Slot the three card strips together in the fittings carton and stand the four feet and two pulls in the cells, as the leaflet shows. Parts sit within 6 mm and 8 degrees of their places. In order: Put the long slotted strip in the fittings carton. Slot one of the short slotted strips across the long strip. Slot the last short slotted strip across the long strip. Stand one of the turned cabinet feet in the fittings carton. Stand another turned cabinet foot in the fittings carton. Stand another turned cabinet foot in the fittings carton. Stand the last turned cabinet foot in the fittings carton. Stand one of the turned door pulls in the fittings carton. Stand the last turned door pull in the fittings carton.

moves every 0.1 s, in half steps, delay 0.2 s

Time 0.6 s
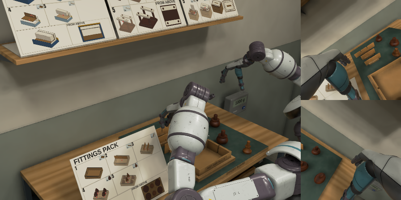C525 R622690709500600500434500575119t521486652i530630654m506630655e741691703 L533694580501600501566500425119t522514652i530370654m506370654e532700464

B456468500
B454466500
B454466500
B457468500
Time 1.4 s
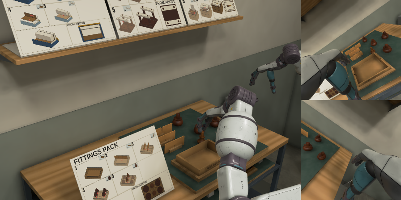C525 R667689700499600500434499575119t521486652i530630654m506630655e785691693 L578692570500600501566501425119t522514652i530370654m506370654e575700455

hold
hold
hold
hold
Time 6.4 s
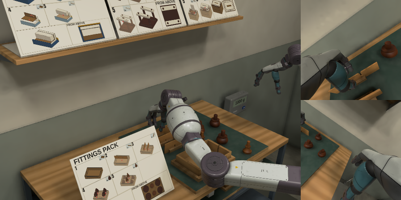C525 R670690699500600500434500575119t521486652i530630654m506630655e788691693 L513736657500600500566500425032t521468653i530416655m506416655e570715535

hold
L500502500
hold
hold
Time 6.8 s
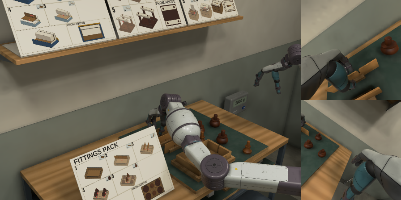C525 R670690699500600500434500575119t521486652i530630654m506630655e788691693 L513739656500600500566500425032t521468653i530416655m506416655e570716534

Lt502483499i501508500m500510500
Li501510499
Lt502483498i500511499m500511499
Li499512498m500511498
Li499512497
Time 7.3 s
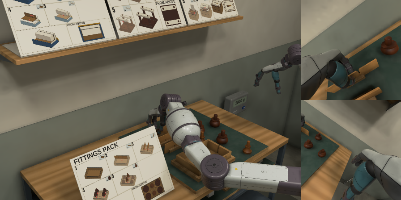C525 R670690699500600500434500575119t521486652i530630654m506630655e788691693 L513739656500600500566500425009t523454653i531424654m506425655e570716534

Lt500495499i500512496m500508497
Lt500491498i500515495m500510496
Lt500486496i499515493m501511494
Lt500481494i499516492m501512493
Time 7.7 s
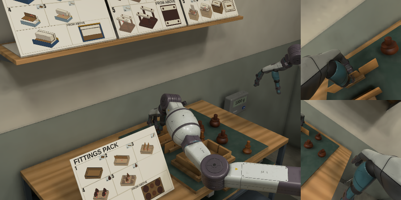C525 R670690699500600500434500575119t521486652i530630654m506630655e788691693 L513739656500600500566500425000t523453653i530433653m506432654e570716534

Lt501475491i499516492
Lt501471489i499516492m501510493
hold
L500498500
L500490500
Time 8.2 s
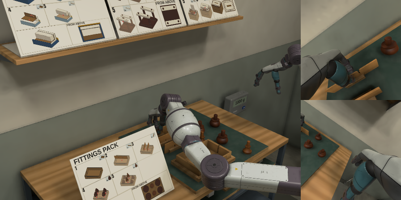C525 R670690699500600500434500575119t521486652i530630654m506630655e788691693 L513739656500600500566500425000t523453654i531435653m506435652e570716534

L500476500
L502452499
L506432495
L520420483
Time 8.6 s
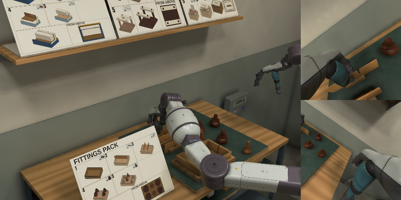C525 R670690699500600500434500575119t521486652i530630654m506630655e788691693 L513737656500600500566500425000t523452654i531434653m506434652e570715534

L537418466e491466467
L553428447
L566444434
L574466428
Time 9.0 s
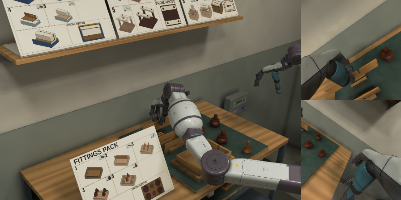C525 R670690699500600500434500575119t521486652i530630654m506630655e788691693 L517722653500600500566500425000t523452654i531434653m506434652e569709532

L577478426e491502420
L579488425499500498500e494502420
L579492422e496504421
L582498423e500504418
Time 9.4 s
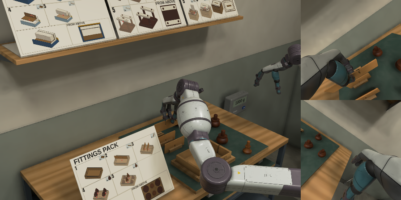C525 R670690699500600500434500575119t521486652i530630654m506630655e788691693 L534712637499600501566502425000t523452654i531434653m506434652e567708512

L580502424
L580506424
L580510424
L577516426
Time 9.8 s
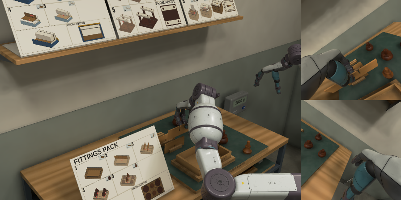C525 R670690699500600500434500575119t521486652i530630654m506630655e788691693 L550712621498600501566502425000t523452654i531434653m506434652e567709495

L571522431e511498427
L557532446
L542534459
L523532478
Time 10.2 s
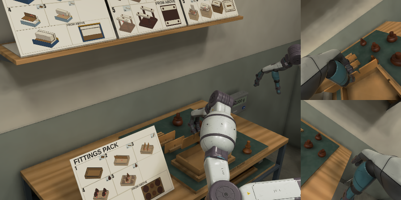C525 R670690699500600500434500575119t521486652i530630654m506630655e788691693 L566715606498600501566502425000t523452654i531434653m506434652e569710481

L508522491
L503514500
hold
L500502500
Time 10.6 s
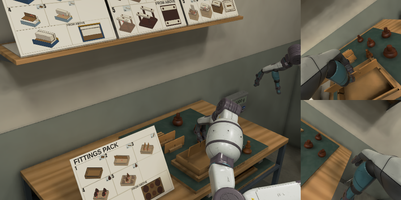C525 R670690699500600500434500575119t521486652i530630654m506630655e788691693 L570720602499600501566501425000t523452654i531434653m506434652e570711477

hold
hold
hold
hold
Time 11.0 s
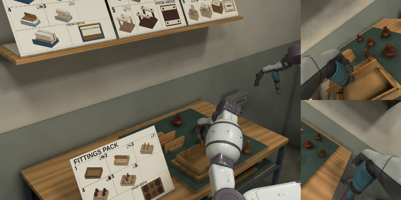C525 R670690699500600500434500575119t521486652i530630654m506630655e788691693 L570721602500600500566501425000t523452654i531434653m506434652e570711477

L500504500496500498500
L502508499492502496500
L501510502489504495500
L500510500490502497500
L500514500
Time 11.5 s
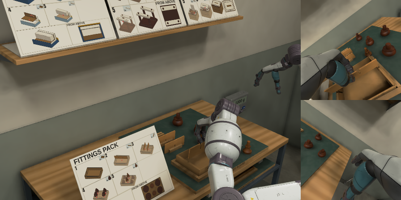C525 R670690699500600500434500575119t521486652i530630654m506630655e788691693 L571723602502600496565496424000t523452654i531434653m506434652e570711479

L500514500497500500500
L498512501
L497506502502500499500
L496504505
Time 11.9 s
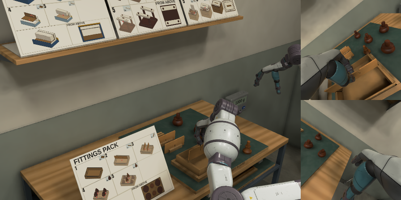C525 R670690699500600500434500575119t521486652i530630654m506630655e788691693 L570725602503600493565493424000t523452654i531434653m506434652e570712480

L496504505502500499500
L498506504502500496500
L501508502504500495500
L504506499
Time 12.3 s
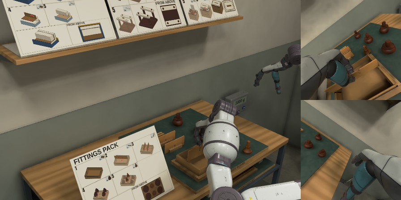C525 R670690699500600500434500575119t521486652i530630654m506630655e788691693 L570726603504600494564493424000t523452654i531434653m506434652e570712480

L505504496
L502502496
L502502496502500499500
L499504498
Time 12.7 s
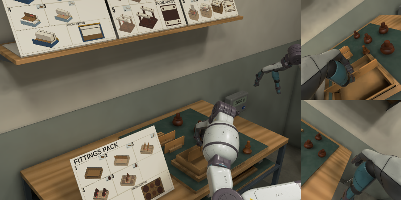C525 R670690699500600500434500575119t521486652i530630654m506630655e788691693 L571727603506600496564493424000t523452654i531434653m506434652e570713478

L497508500
L496506501
hold
hold
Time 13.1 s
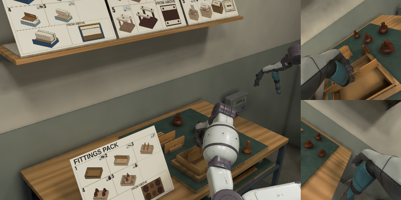C525 R670690699500600500434500575119t521486652i530630654m506630655e788691693 L570728602506600496564493424000t523452654i531434653m506434652e570713477

hold
L500512500
L500524500
L500532500
L500534500
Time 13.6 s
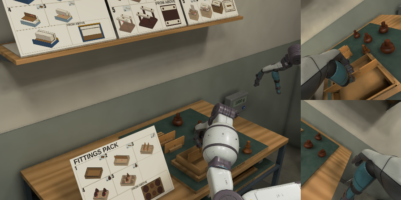C525 R670690699500600500434500575119t521486652i530630654m506630655e788691693 L570730602506600496564493424000t523452654i531434653m506434652e570714477

L500530500
L500526500e503500490
L500518500
L500510500
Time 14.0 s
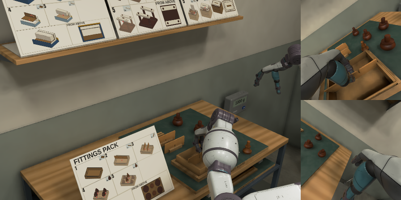C525 R670690699500600500434500575119t521486652i530630654m506630655e788691693 L570736602506600496564493424000t523452654i531434653m506434652e571716475

L500506500
hold
L500502500
hold
Lt498496498i499503499m500501500
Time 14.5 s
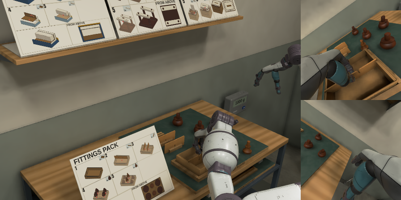C525 R670690699500600500434500575119t521486652i530630654m506630655e788691693 L570738602506600496564493424000t523452654i531434653m506434652e571716474

Lt499499499i500501499m500501500
Lt500499500i501500500m500500499
L500500500t500499500m500500499
L500498500t500499500i500499500m500499500
L500490500t500500499m500499500
L500480500t500502500i499497500m500497500
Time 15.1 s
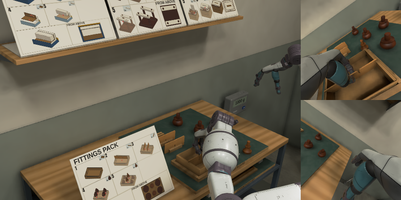C525 R670690699500600500434500575119t521486652i530630654m506630655e788691693 L570739602506600496564493424002t523454654i531432653m506433652e571716474

L500464500t500508499i499491500m500491500
L498456501t499511500i499487501m500488502
L489458505t499512499i500486501m500487502
L477470512t499507500
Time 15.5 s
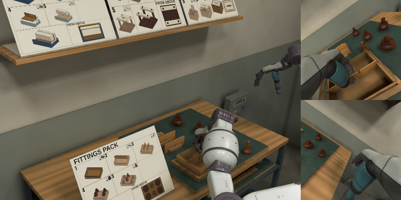C525 R670690699500600500434500575119t521486652i530630654m506630655e788690693 L570733602506600496564493424013t523459653i530426653m506426652e571714476

L456482525501500502500i500497501
L437490536502500503500
L421494545504498505500e492500540
L412496549504498505500e492498543
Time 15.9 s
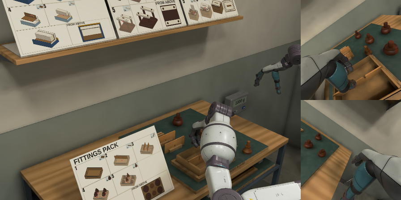C525 R670690699500600500434500575119t521486652i530630654m506630655e788690693 L563727606506600497564494424033t522468653i530415655m506416654e569714482

L408498550504498505500e493502548
L409502549504498505500e493502548
L417506546505498506500
L426508542
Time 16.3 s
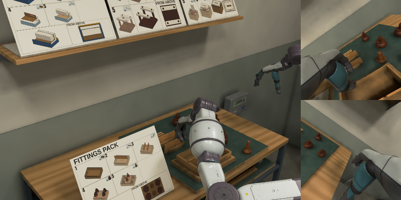C525 R670690699500600500434500575119t521486652i530630654m506630655e788691693 L545726616504600499565496424033t522468653i530415655m506415654e568714492

L444512531502500506500
L461516521
L480518510
L492516503
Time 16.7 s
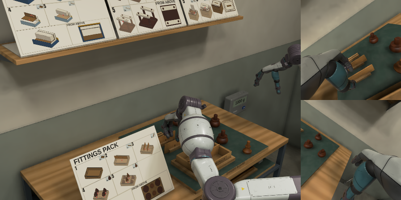C525 R670690699500600500434500575119t521486652i530630654m506630655e788691693 L531728624501600500566499425033t522468653i530415655m506415654e567715499

L500510500
L500504500
hold
hold
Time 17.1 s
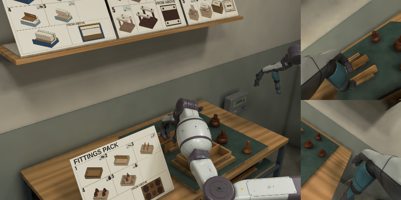C525 R670690699500600500434500575119t521486652i530630654m506630655e788691693 L530731624500600500566500425033t522468653i530415655m506415654e567716499

hold
L500512500501500502500
L503524500
L503534500
L501536502502498499500
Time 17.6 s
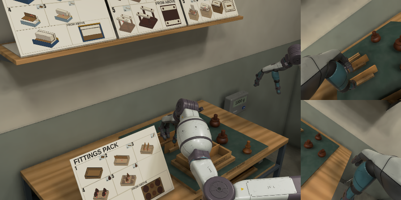C525 R670690699500600500434500575119t521486652i530630654m506630655e788691693 L529733625499600500566501425033t522468653i530415655m506415654e567717498

L500528500
L500518500
hold
L500502500
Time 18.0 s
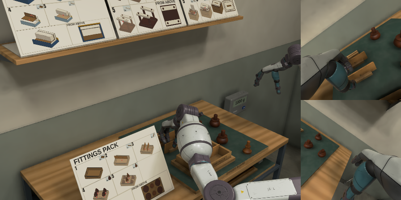C525 R670690699500600500434500575119t521486652i530630654m506630655e788691693 L530739625500600501566501425033t522468653i530415655m506415654e568720497

hold
hold
Lt501484499i500508500m499509501
Li500510500
Lt502483499i500511499m500510500
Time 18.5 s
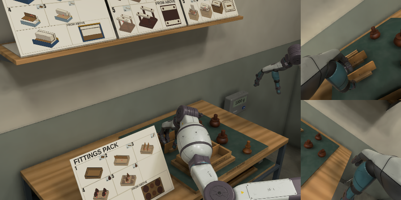C525 R670690699500600500434500575119t521486652i530630654m506630655e788691693 L530740625500600501566501425033t522468653i530415655m506415654e568720497

Li500513497m501512497
Li500512496
Lt500496499i499512496m500508498
Lt500492497i499513496m500510497
